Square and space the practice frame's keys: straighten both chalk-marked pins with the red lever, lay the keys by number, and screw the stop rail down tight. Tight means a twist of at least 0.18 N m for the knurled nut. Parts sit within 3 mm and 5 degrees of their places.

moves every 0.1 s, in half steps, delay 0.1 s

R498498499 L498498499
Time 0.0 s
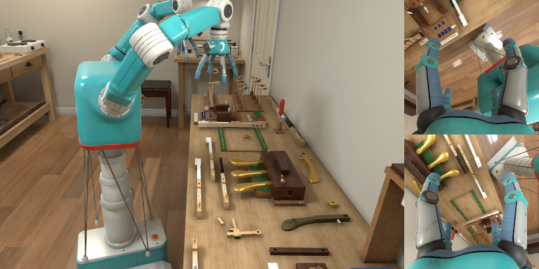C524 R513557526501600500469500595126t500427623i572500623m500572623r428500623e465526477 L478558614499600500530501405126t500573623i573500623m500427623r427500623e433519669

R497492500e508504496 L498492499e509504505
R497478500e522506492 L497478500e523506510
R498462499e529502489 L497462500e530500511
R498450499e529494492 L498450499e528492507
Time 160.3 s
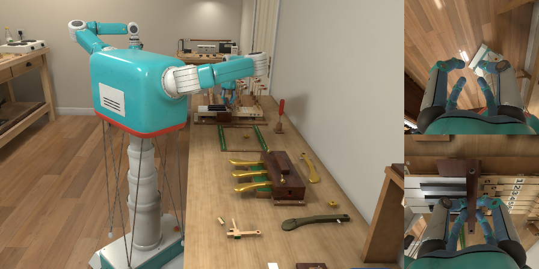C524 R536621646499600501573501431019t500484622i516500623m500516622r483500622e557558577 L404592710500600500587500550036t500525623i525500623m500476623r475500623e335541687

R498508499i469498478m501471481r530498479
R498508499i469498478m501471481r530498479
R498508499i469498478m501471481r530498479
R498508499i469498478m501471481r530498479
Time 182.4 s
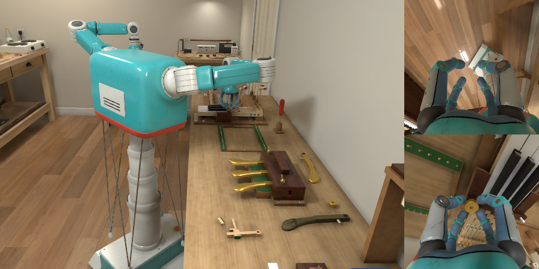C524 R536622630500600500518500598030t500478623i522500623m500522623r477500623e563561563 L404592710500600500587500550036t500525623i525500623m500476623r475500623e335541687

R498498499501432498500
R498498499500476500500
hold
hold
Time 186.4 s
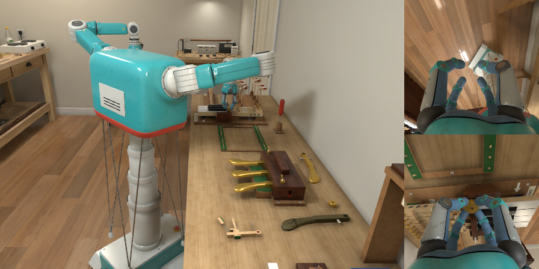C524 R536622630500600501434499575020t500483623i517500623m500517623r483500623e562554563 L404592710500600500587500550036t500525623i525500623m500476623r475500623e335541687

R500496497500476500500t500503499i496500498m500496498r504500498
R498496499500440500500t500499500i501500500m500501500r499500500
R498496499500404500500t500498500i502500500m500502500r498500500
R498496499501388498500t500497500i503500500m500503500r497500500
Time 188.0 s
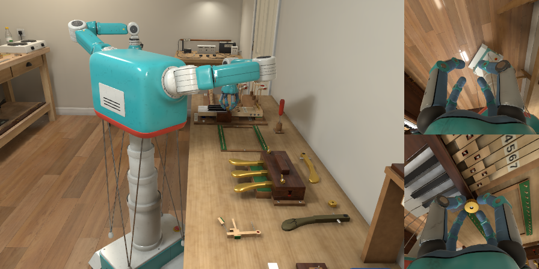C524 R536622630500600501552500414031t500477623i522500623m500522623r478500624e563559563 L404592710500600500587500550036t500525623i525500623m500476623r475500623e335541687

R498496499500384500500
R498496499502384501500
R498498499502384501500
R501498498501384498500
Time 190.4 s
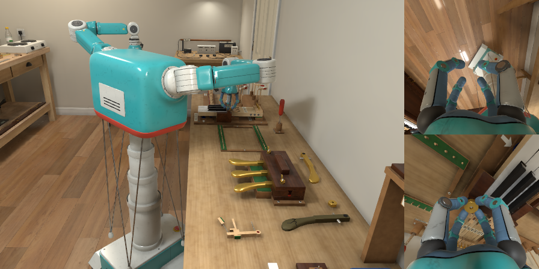C524 R536622630500600501529499596022t500482623i517500623m500517624r482500624e563561563 L404592710500600500587500550036t500525623i525500623m500476623r475500623e335541687

R500496497500614500500t500510495i485500493m500485492r517500492e499494502
R498496499500614500500m500485492r516500492
R498496499500614500500t500510495i484500492m500483491r517500491
R498496499500614500500i485500493m500485492r516500492e499494502
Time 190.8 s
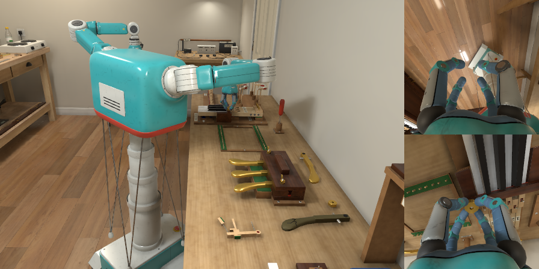C524 R536622630501600500595499530020t500483622i516500623m500516623r483500623e563561563 L404592710500600500587500550036t500525623i525500623m500476623r475500623e335540687

R498496499500614500500
R498496499502614501500
R498496499502614501500
R498496499500614500500e499494502
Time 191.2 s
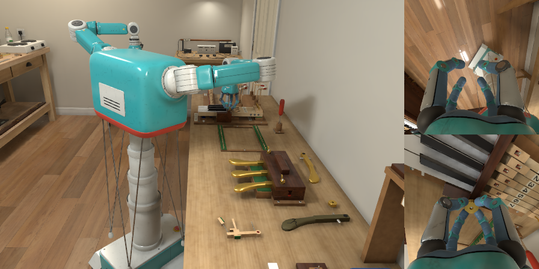C524 R536622630500600501590500456020t500483622i516500623m500516623r483500623e563560563 L404592710500600500587500550036t500525623i525500623m500476623r475500623e335541687

R498496499500614500500
R498496499500614500500
R498496499500612500500
R498496499500612500500e498488503
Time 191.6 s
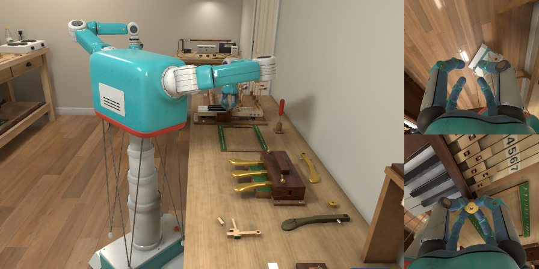C524 R536622630500600501514501401020t500483622i516500623m500516623r483500623e563559563 L404592710500600500587500550036t500525623i525500623m500476623r475500623e335541687

R498496499500614500500
R498496499500614500500
R500496500500614500500
R500496500500614500500
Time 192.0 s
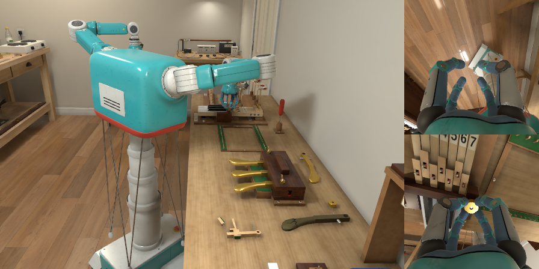C524 R536622630500600501443501418020t500483622i516500623m500516623r483500623e562557563 L404592710500600500587500550036t500525623i525500623m500476623r475500623e335541687

R500496500500614500500
R500496500500614500500
R500496500500614500500e498490503
R500496500500614500500t500511495i483500491m499482490r519500490
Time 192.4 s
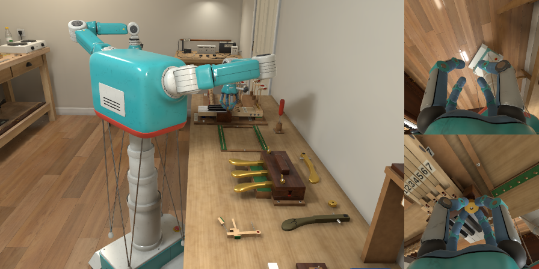C524 R536622630500600501400500501020t500483622i517500623m500517623r483500623e562556563 L404592710500600500587500550036t500525623i525500623m500476623r475500623e335541687

R500496500500614500500t500513494i481500490m499480489r521500489
R501496498500606500500t500514493i479500488m499478487r523500487
R500496497500566500500m499478487r522500487
R498496499500524500500m499478487
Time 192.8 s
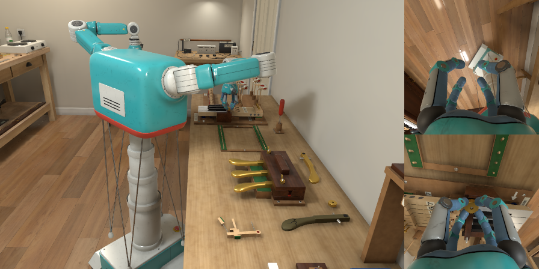C524 R536622630501600501426500568019t500483623i517500623m500516623r484500623e562555563 L404592710500600500587500550036t500525623i525500623m500476623r475500623e335541687

Rm499478487
Rt500509496i485500493m499485492r516500492
R501496498500498500500t500507497i489500495m499488494r512500494
R501496498500492500500t500503499i496500498m500496498r504500498
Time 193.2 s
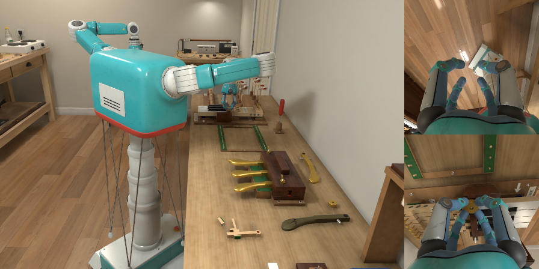C524 R536622630501600501434500575019t500483623i516500623m500516623r483500623e562555563 L404592710500600500587500550036t500525623i525500623m500476623r475500623e335541687

R500496497500478500500t500499500i501500500m500501500r499500500
R498498499500440500500t500498500i502500500m500502500r498500500
R500498500500404500500t500497500i503500500m500502500r497500500e500500500
R498498499500390500500t500497500m500502500
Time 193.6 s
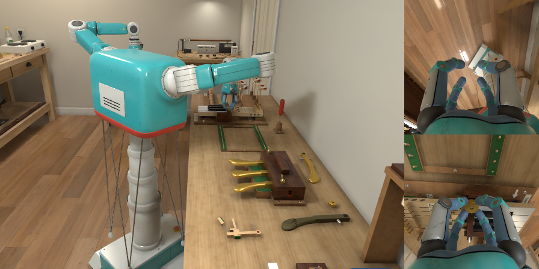C524 R536622630501600501418500558024t500481623i519500623m500519623r481500623e562556563 L404592710500600500587500550036t500525623i525500623m500476623r475500623e335541687

R498496499500386500500
R498498499500384500500i502500500m500502500r498500500
R498498499500384500500
R498498499502384501500t500499500
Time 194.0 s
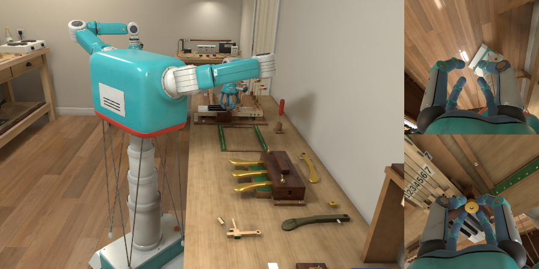C524 R536622630500600500403501476028t500479623i521500623m500521623r479500623e562557563 L404592710500600500587500550036t500525623i525500623m500476623r475500623e335541687

R498498499502386501500i501500500m500501500
R501498498501386498500e500500500
R498496499501384498500
R498496499500384500500
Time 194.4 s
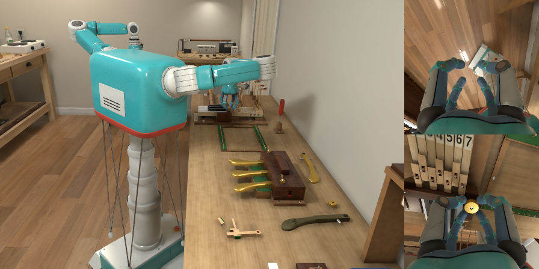C524 R536622630500600501456501410030t500478623i522500623m500522623r478500623e562558563 L404592710500600500587500550036t500525623i525500623m500476623r475500623e335541687

R498498499500386500500
R500498500500386500500
R500498500500384500500
R498498499500384500500
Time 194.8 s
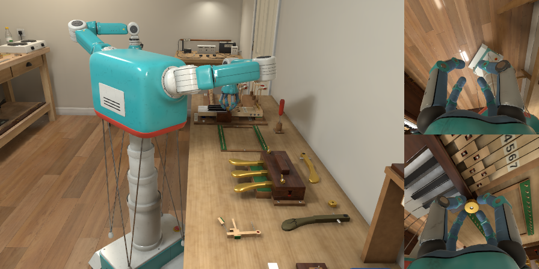C524 R536622630500600500541500409031t500478623i522500623m500522623r478500623e563559563 L404592710500600500587500550036t500525623i525500623m500476623r475500623e335541687

R498498499500386500500e500500500
R500496497502386501500
R500496500502384501500
R498498499501384498500
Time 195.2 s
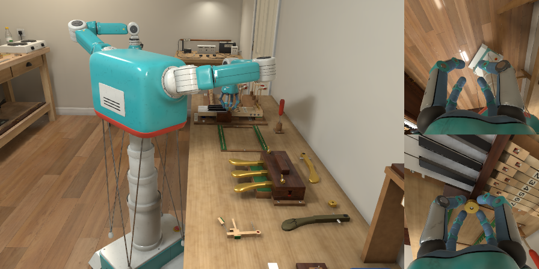C524 R536622630500600501599500483031t500478623i522500623m500522623r478500623e563560563 L404592710500600500587500550036t500525623i525500623m500476623r475500623e335541687

R498498499501386498500
R498496499500386500500
R500496500500384500500e499498502
R500498500500384500500
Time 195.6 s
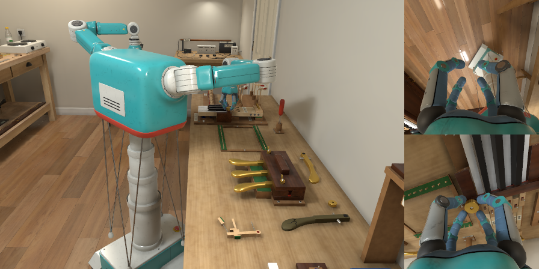C524 R536622630500600501576499565031t500478623i522500623m500522623r478500623e563561563 L404592710500600500587500550036t500525623i525500623m500476623r475500623e335541687

R500498500500386500500
R498498499500386500500
R500498497501392498500
R498498499501432498500
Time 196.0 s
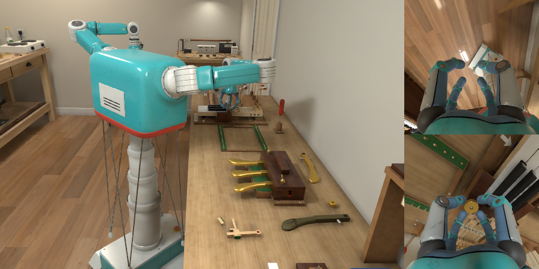C524 R536622630500600501500499600031t500478623i522500623m500522623r478500623e563562563 L404592710500600500587500550036t500525623i525500623m500476623r475500623e335541687

hold
hold
R498496499500500500500
Rt500504500i496500500m500495500r504500500
R500498497500504500500t500505500i495500500r505500500
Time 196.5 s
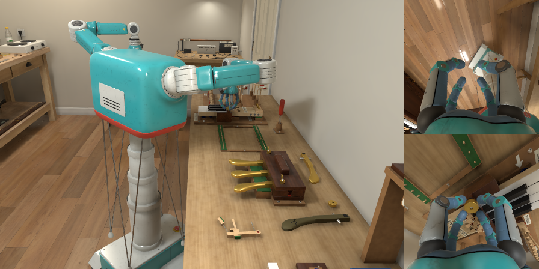C524 R536622630501600501480499598031t500478623i522500623m500522623r478500623e563562563 L404592710500600500587500550036t500525623i525500623m500476623r475500623e335541687

R501498498500510500500t500505500i495500500m500495500r505500500
R500498500500520500500t500505500i495500500m500494500r506500500
R498498499500536500500t500501499i498500499m500498499r502500499
R498498499500568500500t500507497i490500495m500489495r510500495e502496501
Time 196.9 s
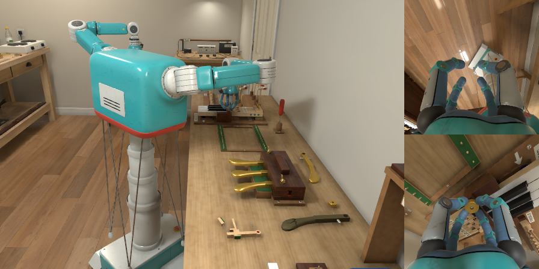C524 R536622630501600501488499599022t500482624i518500624m500518624r482500624e563562563 L404592710500600500587500550036t500525623i525500623m500476623r475500623e335541687

R500498500500596500500t500512494i483500491m500482490r518500490
R500498500500608500500m500483491r517500491
R498496499500610500500r516500492e499496502
R498496499500610500500i485500492
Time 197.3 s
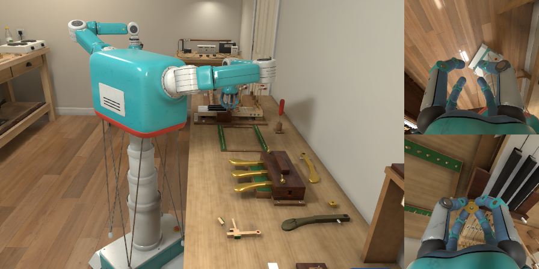C524 R536622630501600501550499586020t500483623i517500623m500517623r483500623e563561563 L404592710500600500587500550036t500525623i525500623m500476623r475500623e335541687

R498496499502612501500
R498496499502612501500e500492497
R498496499500610500500
R498496499500610500500
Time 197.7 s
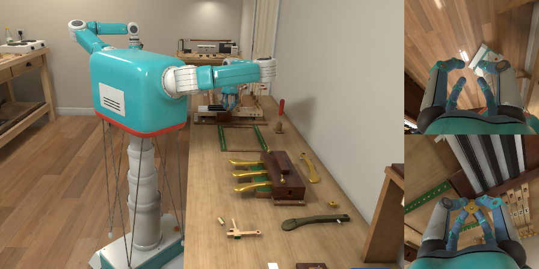C524 R536622630500600501600500509020t500483623i517500623m500517623r483500623e563560563 L404592710500600500587500550036t500525623i525500623m500476623r475500623e335541687

R498496499500610500500
R498496499500612500500
R498496499500612500500
R498496499500610500500
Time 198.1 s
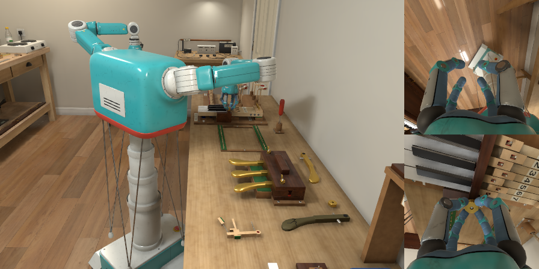C524 R536622630500600501573500432020t500483623i517500623m500517623r483500623e563560563 L404592710500600500587500550036t500525623i525500623m500476623r475500623e335541687

R498496499500610500500e499492502
R498496499500612500500t500512494i484500492m500483491
R498496499500612500500i483500491r517500491
R498496499500610500500t500512493m500482490
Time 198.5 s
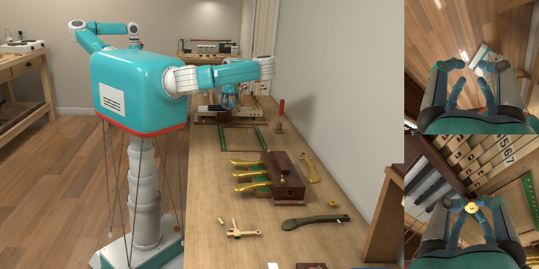C524 R536622630500600501508501400020t500483623i517500623m500517623r483500623e563559563 L404592710500600500587500550036t500525623i525500623m500476623r475500623e335541687

R498496499500610500500t500513493r518500490e499494502
R498496499500612500500i481500490m500480489r519500490
R498496499500612500500t500515492i479500488m500478487r521500488
R498496499500612500500r522500488e498490503
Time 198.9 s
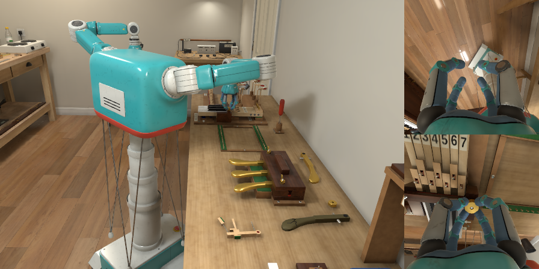C524 R536622630501600501424501435020t500483623i517500623m500517623r483500623e562558563 L404592710500600500587500550036t500525623i525500623m500476623r475500623e335541687

R498496499500612500500
R500496497500612500500r521500488
R500496497499604502500
R498496499499566502500
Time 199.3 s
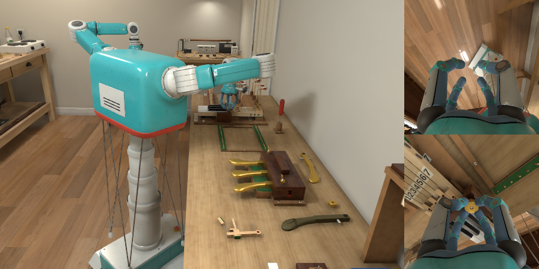C524 R536622630500600501401500512020t500483623i517500623m500517623r483500623e562556563 L404592710500600500587500550036t500525623i525500623m500476623r475500623e335541687

R500498500500526500500
hold
hold
R500496497500522500500
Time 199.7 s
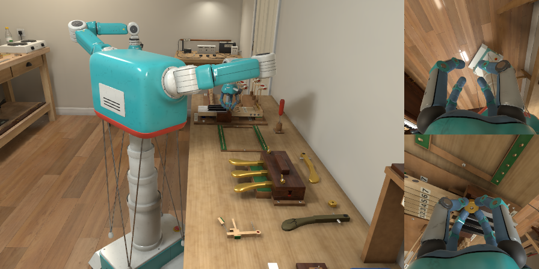C524 R536622630500600501405500531019t500483623i517500622m500516623r484500623e562556563 L404592710500600500587500550036t500525623i525500623m500476623r475500623e335541687

R500496497500542500500
R498498499500532500500
hold
R498498499500504500500
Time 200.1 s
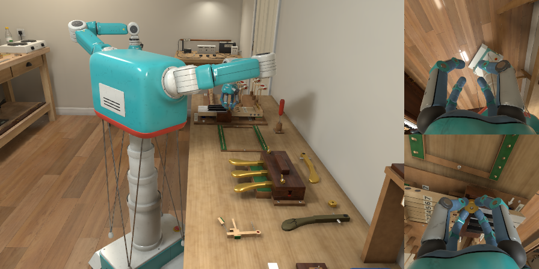C524 R536622630500600501413500549019t500483623i516500622m500516623r484500623e562556563 L404592710500600500587500550036t500525623i525500623m500476623r475500623e335541687

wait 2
R498496499t500512494i484499492m500484492r517499492
Rt500504498i494500498m500494498r506500498
Rt500499500i501500500m500501500r499500500
Rt500498500i502500500m500502500r498500500
R501496498t500497500i503500500m500503500r497500500
